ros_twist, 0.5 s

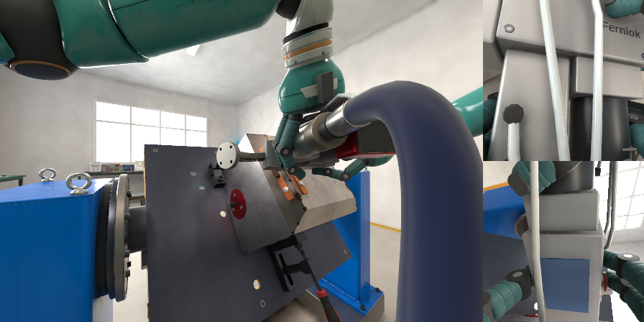R 560 -140 1107, 12 97 -23, 14 21 97, 54, tips 0 -29 146, 12 39 146, -12 45 147. L 475 -108 1096, 41 -25 -88, 5 -96 29, 71, tips 0 51 144, 12 -38 146, -12 -35 145. Base. Head 3 0. Camera 199 4 1098, 100 5 0, 5 -100 0

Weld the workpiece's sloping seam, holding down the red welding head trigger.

right_twist: {linear: {x: -0.006, y: -0.004, z: -0.017}, angular: {x: 0.00, y: 0.00, z: 0.00}}
right_gripper: {position: 0.039}
right_thumb: {thumb_x: 0.000, thumb_y: 0.000, thumb_z: 0.000}
right_index: {index_x: 0.000, index_y: 0.000, index_z: 0.000}
right_middle: {middle_x: 0.000, middle_y: 0.000, middle_z: 0.000}
left_twist: {linear: {x: -0.006, y: -0.006, z: -0.018}, angular: {x: 0.00, y: 0.00, z: 0.00}}
left_gripper: {position: 0.056}
left_thumb: {thumb_x: 0.000, thumb_y: 0.000, thumb_z: 0.000}
left_index: {index_x: 0.000, index_y: 0.000, index_z: 0.000}
left_middle: {middle_x: 0.000, middle_y: 0.000, middle_z: 0.000}
cmd_vel: {linear: {x: 0.000, y: 0.000}, angular: {z: 0.000}}
head: {pan: 0.00, tilt: 0.00}
